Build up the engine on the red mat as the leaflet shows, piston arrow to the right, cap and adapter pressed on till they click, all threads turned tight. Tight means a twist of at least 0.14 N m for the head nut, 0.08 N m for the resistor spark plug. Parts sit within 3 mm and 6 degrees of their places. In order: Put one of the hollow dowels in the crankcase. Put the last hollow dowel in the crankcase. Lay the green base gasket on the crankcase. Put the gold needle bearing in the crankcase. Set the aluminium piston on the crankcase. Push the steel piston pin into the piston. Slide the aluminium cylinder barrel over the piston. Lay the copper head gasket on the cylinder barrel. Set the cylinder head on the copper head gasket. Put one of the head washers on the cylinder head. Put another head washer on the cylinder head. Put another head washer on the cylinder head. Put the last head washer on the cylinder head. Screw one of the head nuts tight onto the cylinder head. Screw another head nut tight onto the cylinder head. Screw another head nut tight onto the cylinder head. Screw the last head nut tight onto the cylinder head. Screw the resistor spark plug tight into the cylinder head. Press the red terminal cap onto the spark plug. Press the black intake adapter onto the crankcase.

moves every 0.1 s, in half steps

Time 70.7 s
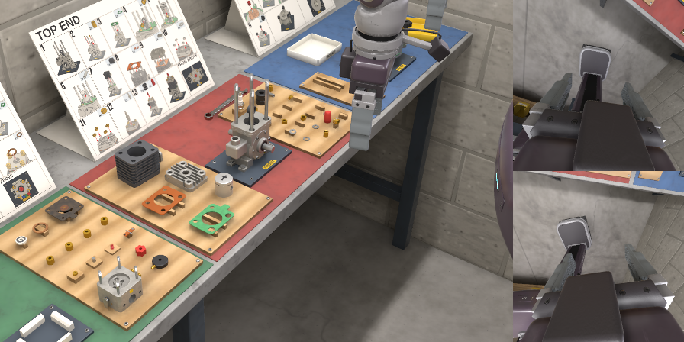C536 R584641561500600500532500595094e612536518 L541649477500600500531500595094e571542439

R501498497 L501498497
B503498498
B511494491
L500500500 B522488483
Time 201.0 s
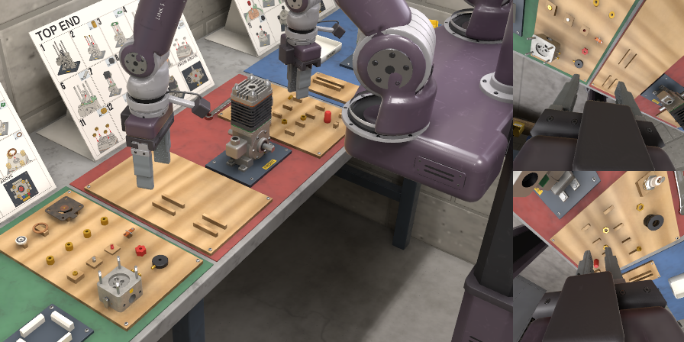C536 R526708601501600499446502584025e548583585 L455688499499600500526500596068e488569490

R533586546503452501500
R518562522503474501500
R506536506
R502514499
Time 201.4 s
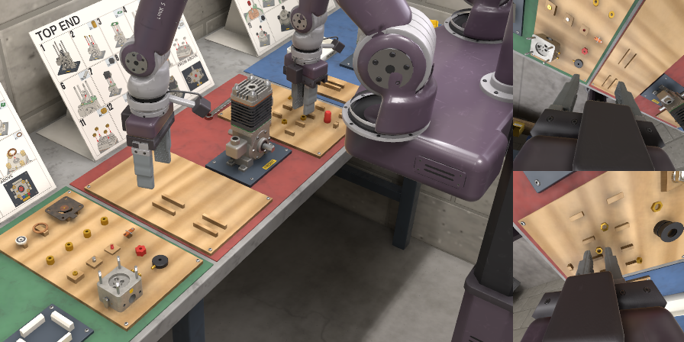C536 R529720605501600499433501574025e547596591 L455688499499600500526500596068e488569490

R502502499
R502498499501500502500
hold
hold
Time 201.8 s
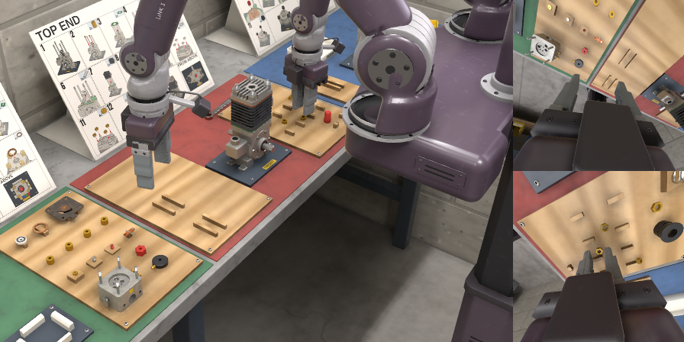C536 R529720605500600500433500574025e547596591 L455688499499600500526500596068e488569490

R503516501
R502530499
R502528499
R502518499
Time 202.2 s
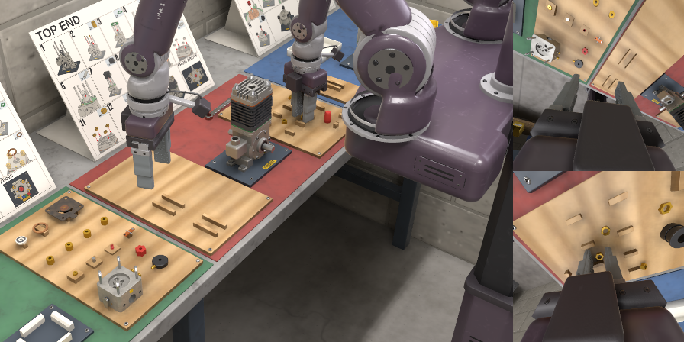C536 R529725605500600500433501574025e546601592 L455688499499600500526500596068e488569490

hold
R502502499
hold
R502498499500500500475
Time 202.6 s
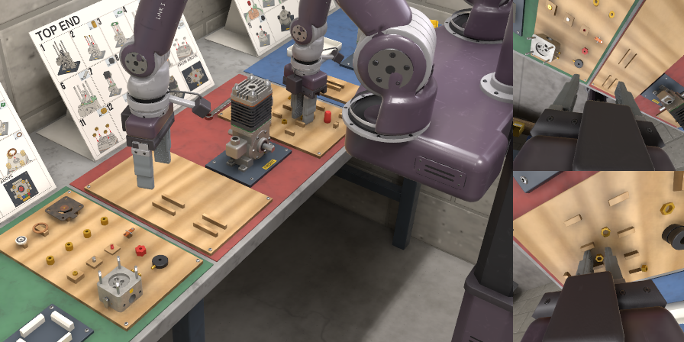C536 R529726605500600500433500574025e546602592 L455688499499600500526500596068e488569490

hold
hold
hold
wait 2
R503482501500494500500
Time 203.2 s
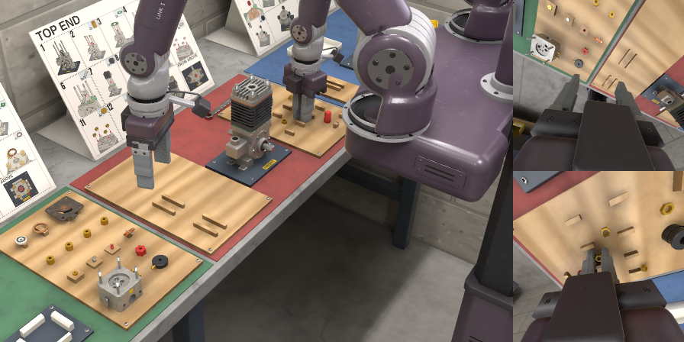C536 R529726605500600500432501574014e546602592 L455688499499600500526500596068e488569490

R502460499500482500500
R496428490500462500500
R492402479500440500500
R479394459499416498500
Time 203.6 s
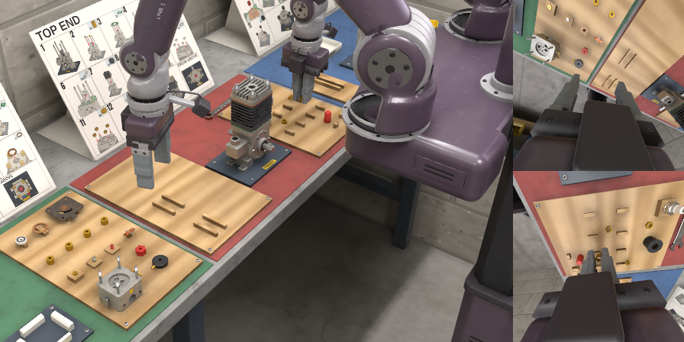C536 R527709602500600501411499546014e548588588 L455688499500600500526500596068e488569490

R467398438499400498500
R458410427499392498500
R454418422497390499500
R454422418497390499500
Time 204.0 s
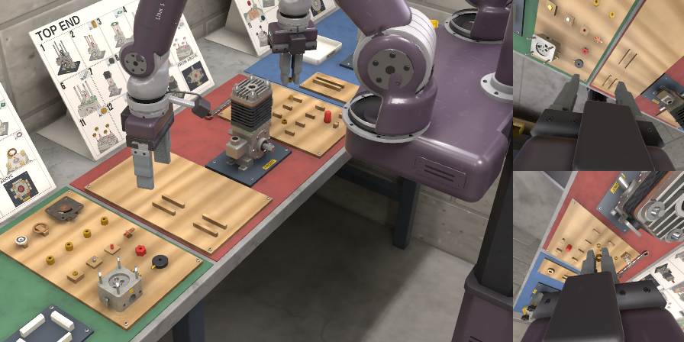C536 R518690587500600501405500468014e549572575 L455688499500600500526500596068e488569490

R455424420497392499500
R458428425499398498500
R462438432499408498500
R474464450497432499500
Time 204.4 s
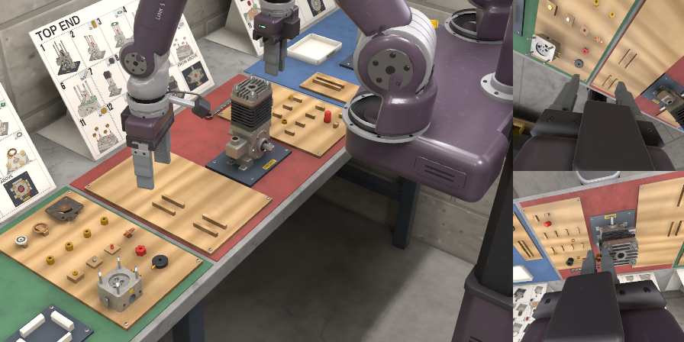C536 R509676572500600501449501414014e550563562 L455688499499600500526500596068e488569490

R484490470497458499500
R492510486498480501500
R498518497
R503514501
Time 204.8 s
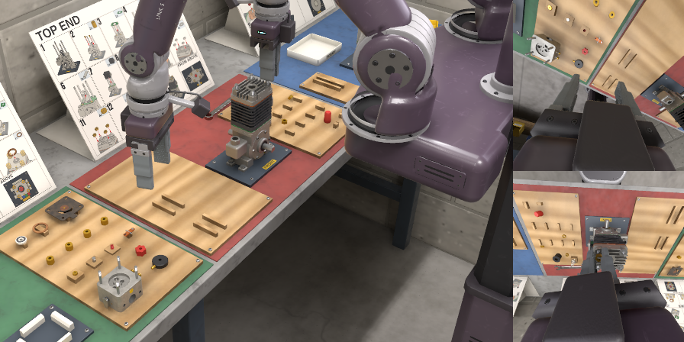C536 R507678569501600500461500408014e548565560 L455688499500600500526500596068e488569490

hold
hold
hold
R503504501
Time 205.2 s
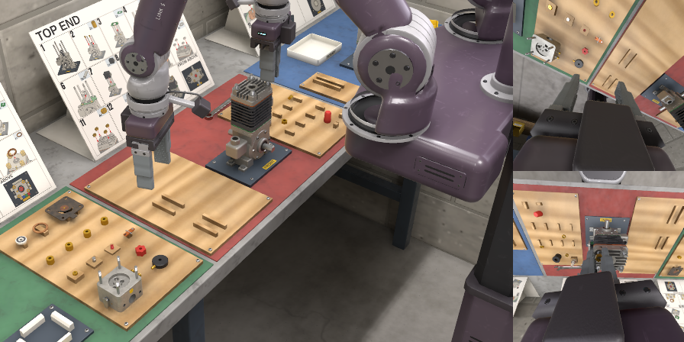C536 R507678569500600500461500408014e548565561 L455688499499600500526500596068e488569490

R501510502
R501512502
R502510499500508500500
R502504499500546500500
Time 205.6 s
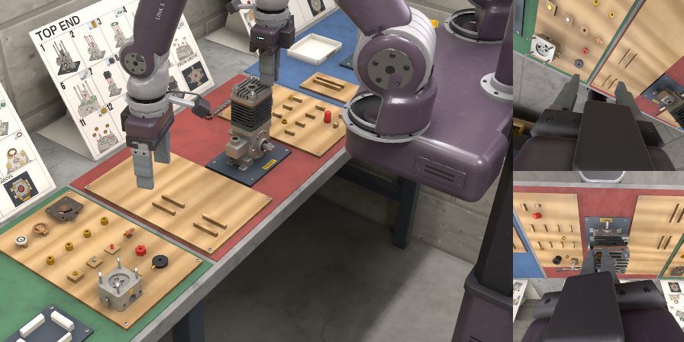C536 R507681569501600500455500411014e547566561 L455688499499600500526500596068e488569490

R501500497501588502500
R499500498501608502500
R499500498498612501500
R499500498498612501500
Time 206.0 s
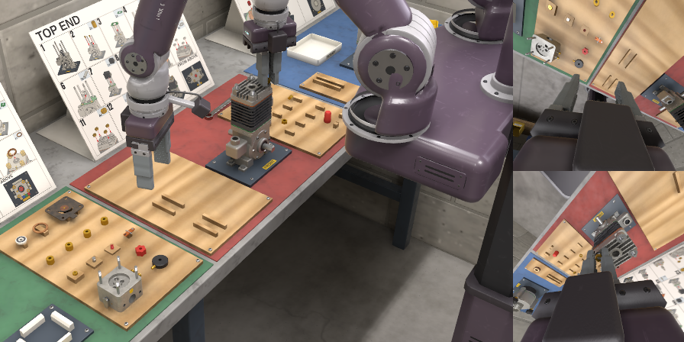C536 R506681569500600500405500470014e547567561 L455688499500600500526500596068e488569490

R497500499500612500500
R498500501500612500500
R498500501498612501500
R499500503498612501500
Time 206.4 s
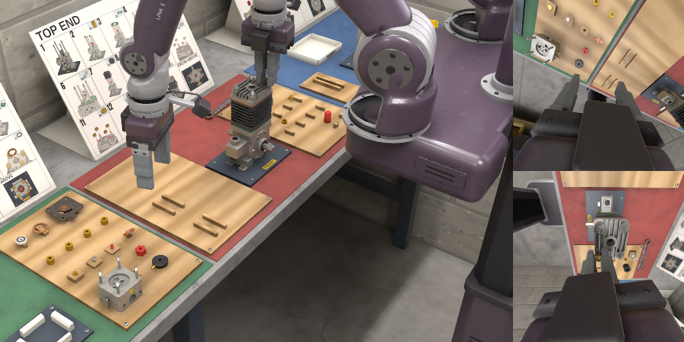C536 R505681569500600500414500551014e546567561 L455688499499600500526500596068e488569490

R499500503500612500500
R500500504500612500500
R502500503500612500500
R502500503500612500500
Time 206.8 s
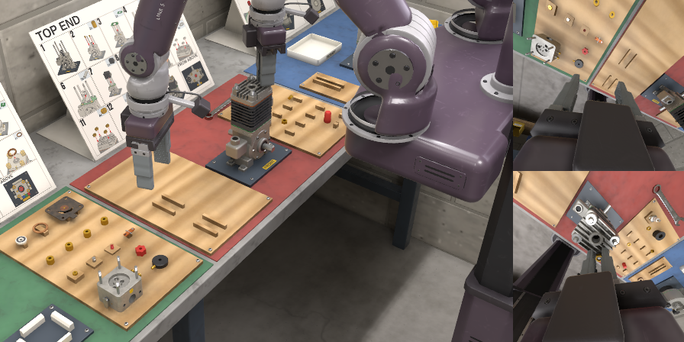C536 R505681569500600500482500598014e546567561 L455688499500600500526500596068e488569490

R503500505500612500500
R505500504500610500500
R505500504500610500500
R507500503500612500500
